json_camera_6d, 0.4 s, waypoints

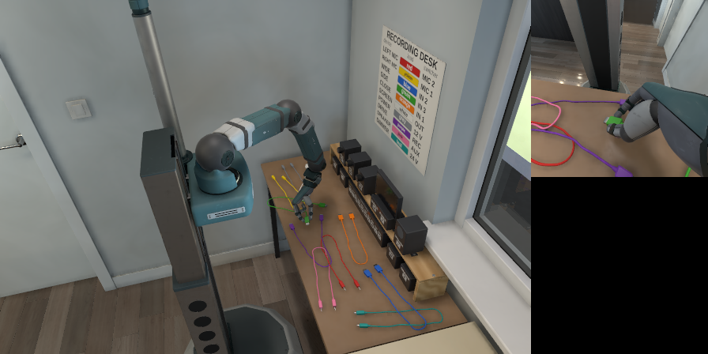R 174 174 1686, 32 94 5, -93 31 21, 6, tips 16 32 124, 16 62 125, 6 45 62. Base. Camera 1219, -9 -79 -60
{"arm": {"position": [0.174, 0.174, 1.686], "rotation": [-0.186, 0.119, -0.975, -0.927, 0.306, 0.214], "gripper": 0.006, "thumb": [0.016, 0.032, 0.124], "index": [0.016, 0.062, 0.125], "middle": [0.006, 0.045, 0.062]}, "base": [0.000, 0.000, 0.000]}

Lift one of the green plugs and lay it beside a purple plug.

{"arm": {"position": [0.176, 0.181, 1.684], "rotation": [-0.193, 0.119, -0.974, -0.927, 0.303, 0.220], "gripper": 0.000, "thumb": [0.019, 0.049, 0.119], "index": [0.018, 0.045, 0.119], "middle": [0.006, 0.045, 0.062]}, "base": [0.000, 0.000, 0.000]}
